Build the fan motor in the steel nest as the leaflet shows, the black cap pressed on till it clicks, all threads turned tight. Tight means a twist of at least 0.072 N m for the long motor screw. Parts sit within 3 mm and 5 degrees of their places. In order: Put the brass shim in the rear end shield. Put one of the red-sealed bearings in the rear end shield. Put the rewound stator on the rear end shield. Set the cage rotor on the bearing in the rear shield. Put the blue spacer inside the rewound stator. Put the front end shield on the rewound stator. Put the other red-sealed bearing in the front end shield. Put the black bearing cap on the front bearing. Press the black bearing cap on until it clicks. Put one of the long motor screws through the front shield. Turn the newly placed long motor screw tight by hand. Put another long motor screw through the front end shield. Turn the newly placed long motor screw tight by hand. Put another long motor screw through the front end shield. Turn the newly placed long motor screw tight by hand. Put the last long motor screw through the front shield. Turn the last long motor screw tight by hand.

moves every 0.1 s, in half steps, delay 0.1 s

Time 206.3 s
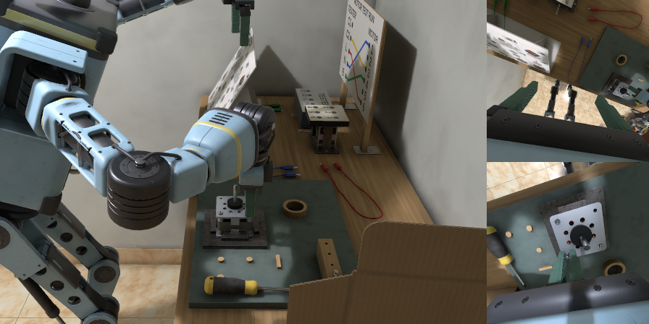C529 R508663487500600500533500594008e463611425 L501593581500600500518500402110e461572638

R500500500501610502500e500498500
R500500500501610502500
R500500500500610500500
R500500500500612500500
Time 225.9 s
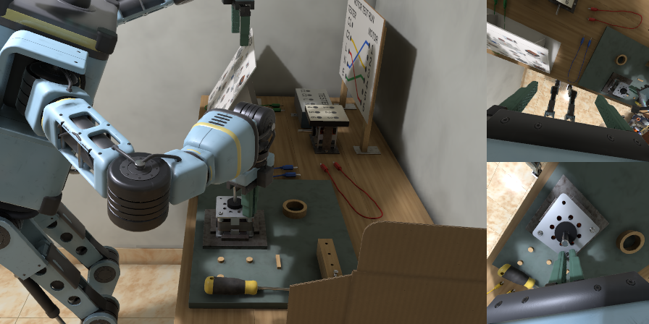C529 R508664487500600500566500575008e463611425 L501593581500600500518500402110e461572638

hold
R500500500500500500500
hold
R500500500500504500500
R500500500500528500500e498496497
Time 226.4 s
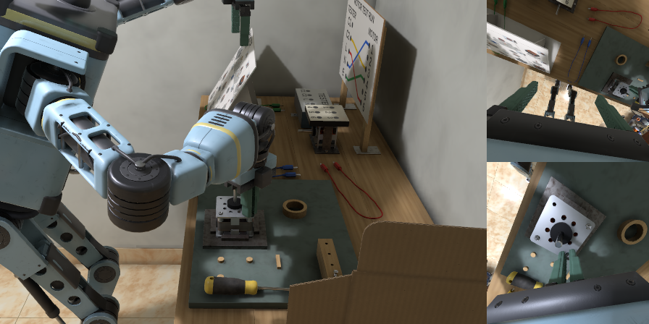C529 R508664487500600500569500572008e463611425 L501593581500600500518500402110e461572638

R500500500500554500500
R500500500501566502500
R500500500501566502500
R500500500500566500500
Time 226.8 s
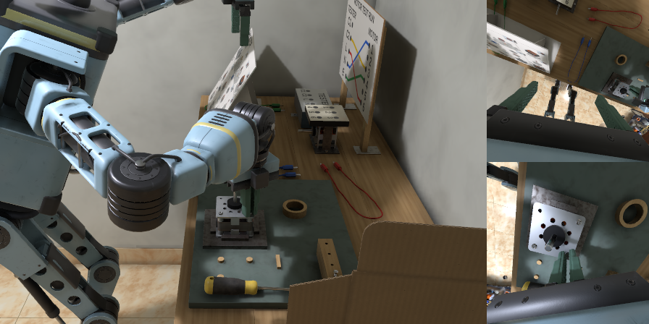C529 R508664487500600500594500534008e463611425 L501593581500600500518500402110e461572638

R500500500500566500500
R500500500500568500500e498498497
R500500500500566500500
R500500500501566502500
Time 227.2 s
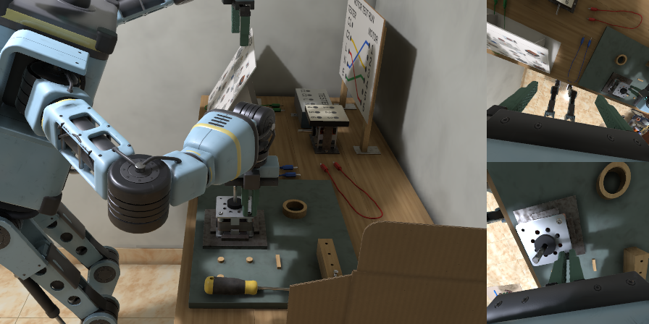C529 R508664487500600499599500484008e463612425 L501593581500600500518500402110e461572638

R500500500501566502500
R500500500500566500500
R500500500500568500500
R500500500500568500500e498498497
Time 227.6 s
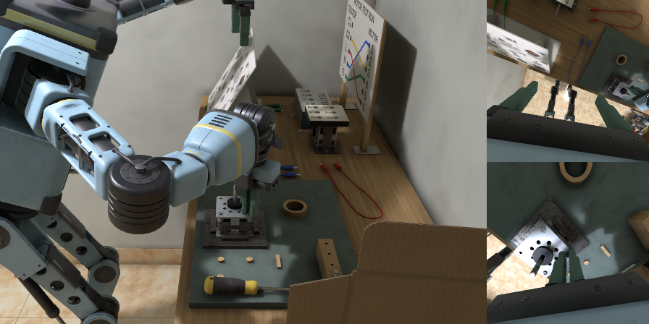C529 R508664487500600500582500443008e463613425 L501593581500600500518500402110e461572638

R500500500500564500500
R500500500500548500500
R500500500500532500500
R500500500502524499500
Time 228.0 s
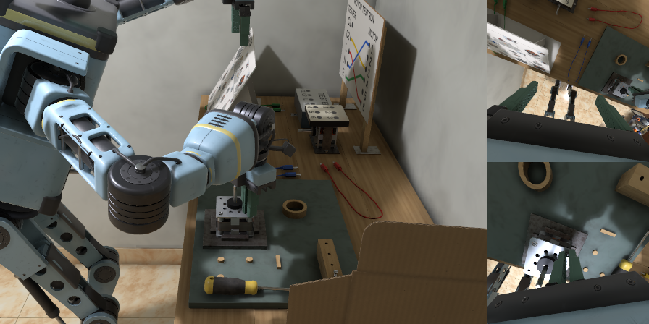C529 R508664487500600499550500414008e463613425 L501593581500600500518500402110e461572638

R500500500500496500500
hold
hold
hold
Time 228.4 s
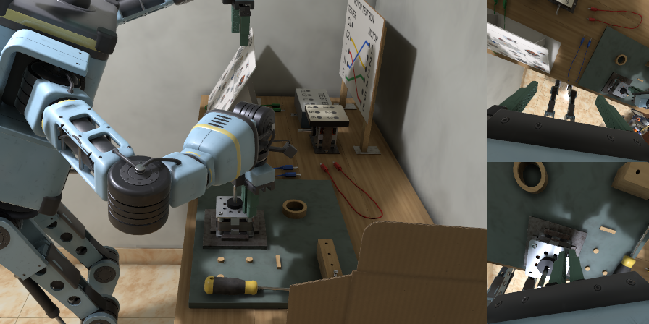C529 R508664487500600499552500414007e463613425 L501593581500600500518500402110e461572638

hold
R500500500500516500500
R500500500500534500500
R500500500500542500500
R500500500500542500500
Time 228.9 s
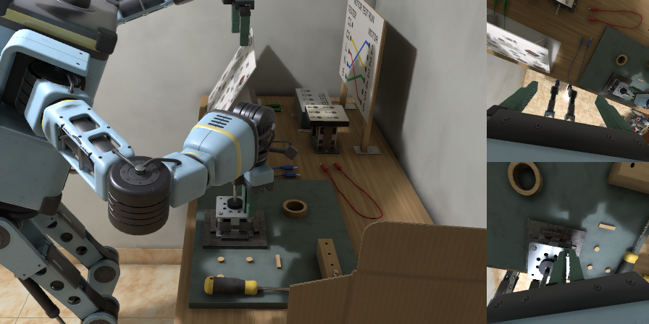C529 R508664487500600499537499407008e463613425 L501593581500600500518500402110e461572638

R500500500500542500500
R500500500500538500500
R500500500500524500500
R500500500500508500510
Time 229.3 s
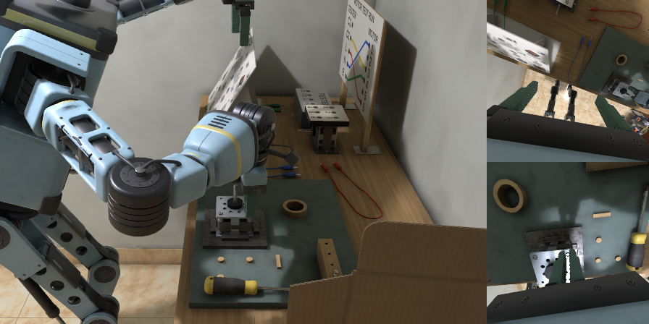C529 R508664487500600499509499400008e463614425 L501593581500600500518500402110e461572638

hold
hold
hold
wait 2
R502478496500496500500
